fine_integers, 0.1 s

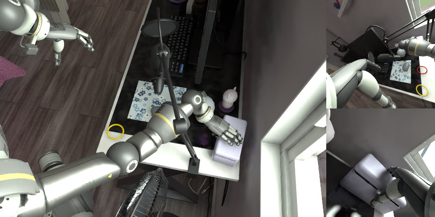R 799 -234 58, 4 -25 -97, 48 -84 24, 81, tips 12 12 105, 16 115 87, 2 118 88, -11 112 87, -24 91 83. L 456 88 413, 0 0 -100, -100 0 0, 81, tips 13 10 103, 18 -89 104, 3 -90 105, -11 -90 102, -24 -88 86. Camera 382 -459 957, 29 42 -86, 83 -56 0
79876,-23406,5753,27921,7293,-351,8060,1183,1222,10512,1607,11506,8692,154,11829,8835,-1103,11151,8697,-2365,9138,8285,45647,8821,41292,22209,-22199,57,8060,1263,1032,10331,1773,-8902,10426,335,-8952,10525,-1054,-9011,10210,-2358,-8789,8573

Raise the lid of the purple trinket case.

79194,-23206,3232,28785,7559,-965,4626,1183,2522,10412,1707,7706,10492,354,8529,10335,-1052,10775,8925,-2346,9122,8316,45972,8710,41206,22202,-22194,21,8060,1263,1032,10331,1773,-8902,10426,335,-8952,10525,-1054,-9011,10210,-2358,-8789,8573
